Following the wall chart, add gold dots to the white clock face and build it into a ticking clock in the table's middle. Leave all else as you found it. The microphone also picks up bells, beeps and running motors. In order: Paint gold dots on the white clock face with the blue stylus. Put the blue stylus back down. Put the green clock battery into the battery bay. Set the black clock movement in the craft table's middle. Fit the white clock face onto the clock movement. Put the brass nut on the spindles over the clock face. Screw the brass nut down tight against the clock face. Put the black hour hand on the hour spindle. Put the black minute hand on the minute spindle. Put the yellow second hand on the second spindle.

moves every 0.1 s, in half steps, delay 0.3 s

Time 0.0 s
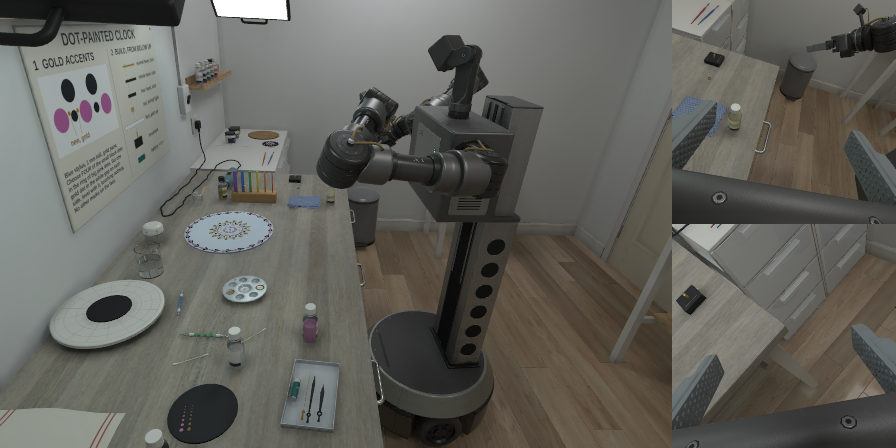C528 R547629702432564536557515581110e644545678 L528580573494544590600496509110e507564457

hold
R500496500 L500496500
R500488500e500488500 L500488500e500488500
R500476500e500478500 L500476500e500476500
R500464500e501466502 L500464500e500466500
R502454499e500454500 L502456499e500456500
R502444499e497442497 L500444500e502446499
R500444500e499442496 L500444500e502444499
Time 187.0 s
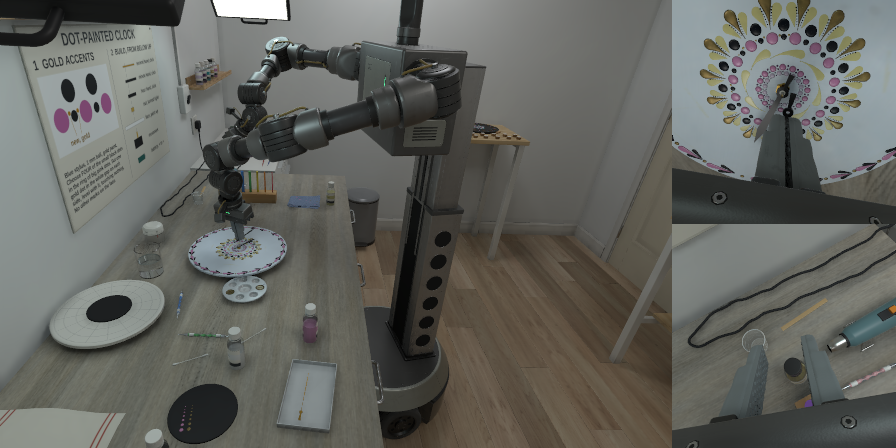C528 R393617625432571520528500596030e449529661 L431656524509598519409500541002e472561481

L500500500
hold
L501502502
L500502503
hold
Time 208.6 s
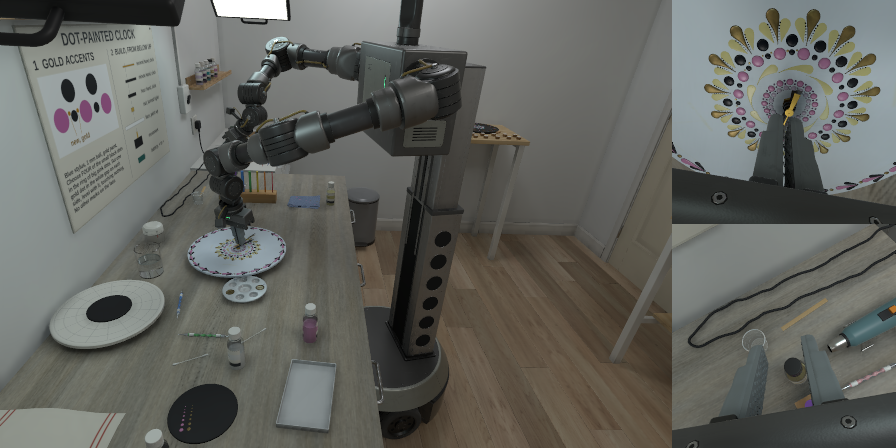C528 R393617625432571520528500596030e449529661 L432658521508598519409500541004e473563479

L495498504
L500498503
L504500502
L506500498
L505500496
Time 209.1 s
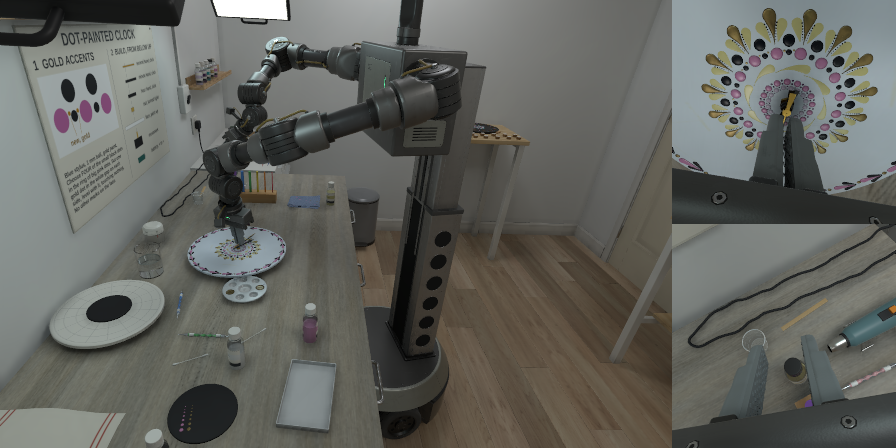C528 R393617625432571520528500596030e449529661 L431658522508598519409500541004e472563480

hold
L497500497
L497500500
L498500501
L501496502
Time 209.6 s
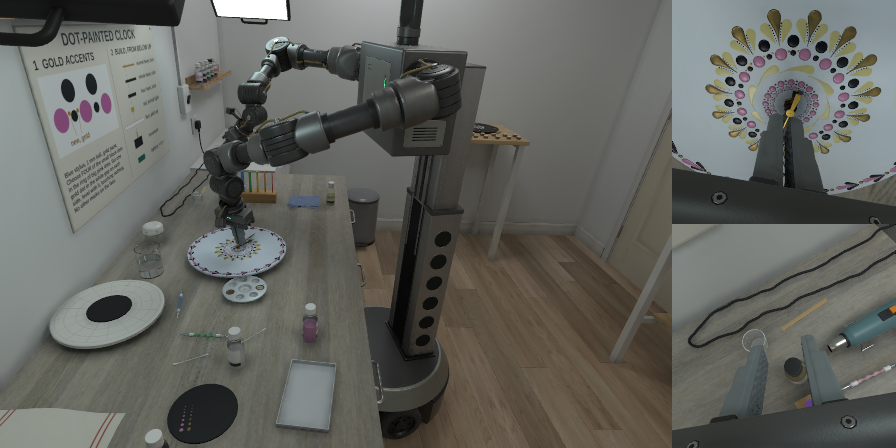C528 R393617625432571520528500596030e449529661 L432658521508598519409500541004e473563479

L500492500
L497494497
L498498494
hold
hold
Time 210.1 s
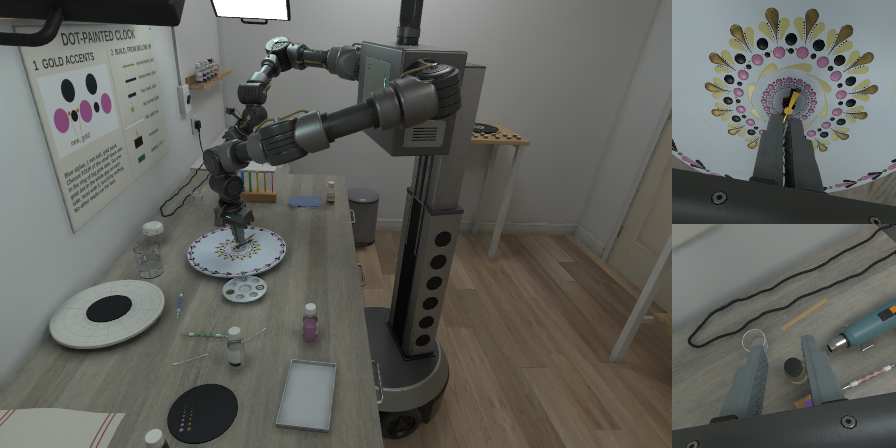C528 R393617625432571520528500596030e449529661 L432658521508598519409500541004e472562479

L500502500
L500506500
L500510500
L500510500
L500512500
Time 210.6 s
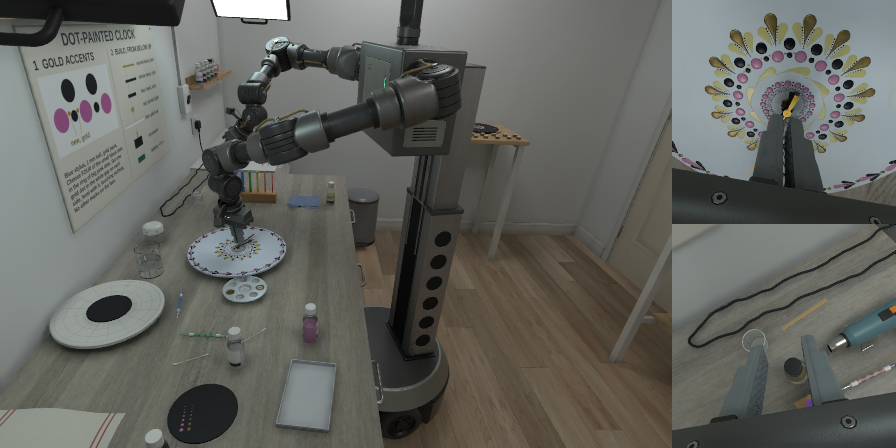C528 R393617625432571520528500596030e449529661 L431658521508598519409500541004e472562479

L500516500
L500518500
L500520500
hold
hold
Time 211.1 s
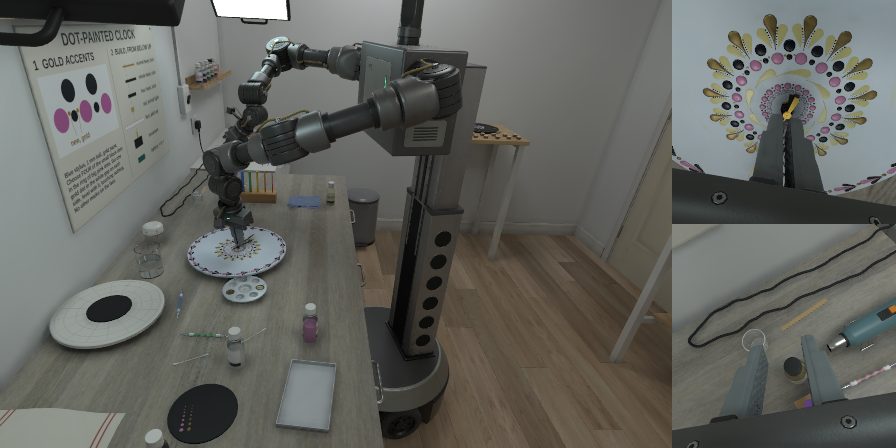C528 R393617625432571520528500596030e449529661 L431659521508598519409499541004e473563480

hold
R496502498500500500511 L500512500
R496502498500500500529 L500502500
L500488500
R497500500500500500533 L500470500500500500506
L502450499495504504500e491462476
R503498500500500500500 L503440497491506508515
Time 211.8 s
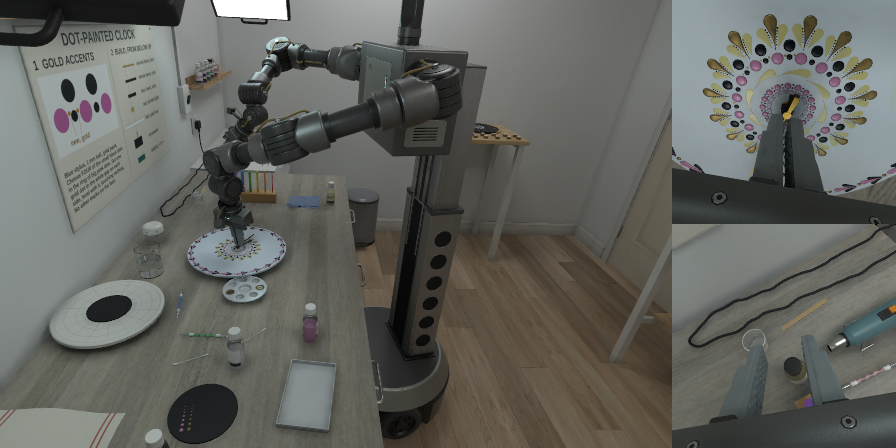C528 R393617625432571520528500596030e449529661 L431659521508598519409499541004e472563480

L503434497485512513500
L504434499480516517513
R500500500 L504432499475518520500
L507434502474518519513e487434513
L510432502473518517500e484418531
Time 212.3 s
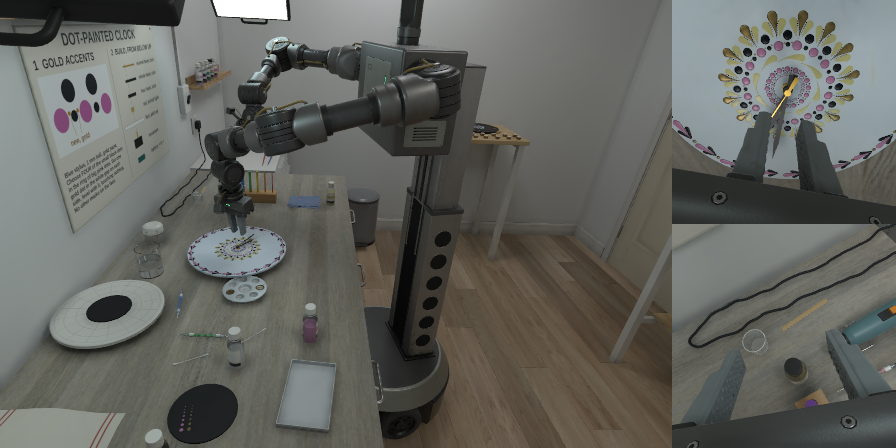C528 R393617625432571520528500596070e449529661 L431647520504599513411498545023e471555474

L513432503473518517514e484404544
L513434503471518516500e491404552
L513434503471518516508e496416558
L513444503476514512500e500430554
L510454502481510508500e504442549
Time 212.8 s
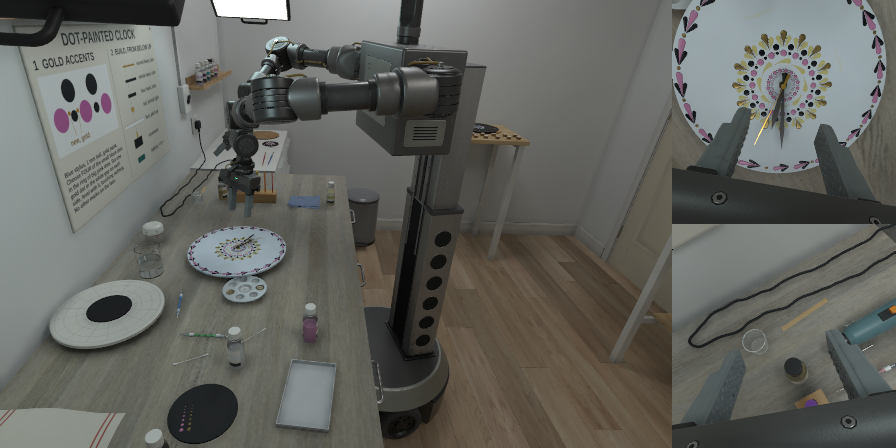C528 R393617625432571520528500596070e449529661 L433630520488599492419495559062e467536478

L507474499488506505500e504462533
hold
hold
L499502498
hold
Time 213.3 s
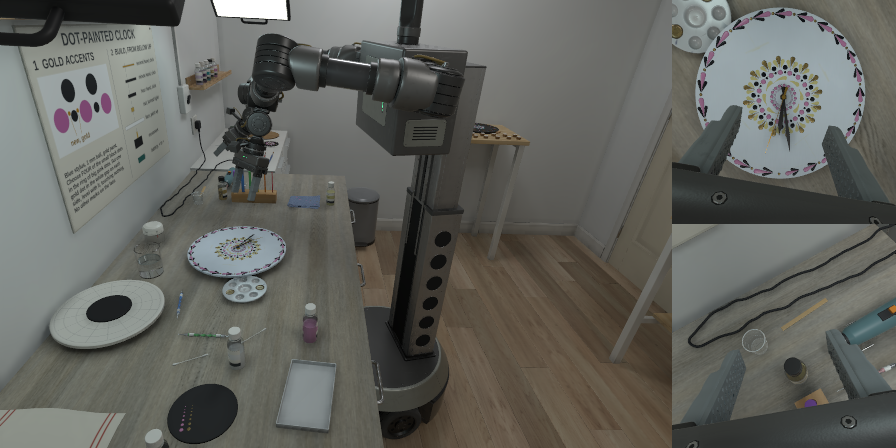C528 R393617625432571520528500596070e449529661 L436617521476594475427499568070e467520490

hold
hold
hold
hold
hold
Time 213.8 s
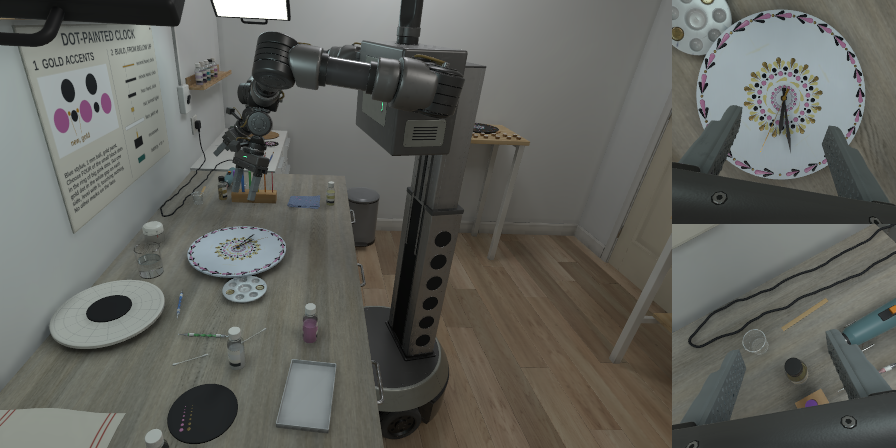C528 R393617625432571520528500596070e449529661 L436617521476594475427500568070e467519490

hold
R503498500
hold
hold
R500500500
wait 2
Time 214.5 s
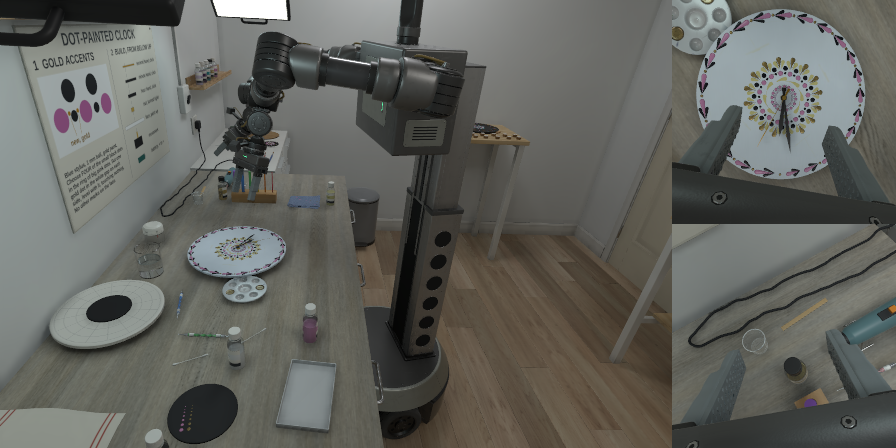C528 R393617625432571520528500596070e449529661 L436617521476594475427500568070e467519490

hold
hold
hold
hold
hold
